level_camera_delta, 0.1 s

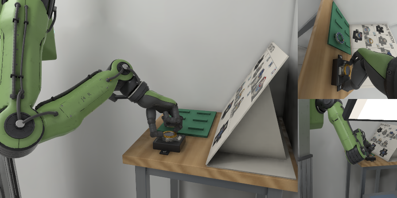R 50 301 685, 28 85 -44, 84 0 54, 22, tips 16 21 107, 17 72 107, 6 44 66, -10 41 58. Base. Camera 331, -1 27 96, 100 3 0

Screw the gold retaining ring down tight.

R500501499514532507485t501505499i501493498m500501497r500500499 B500500500
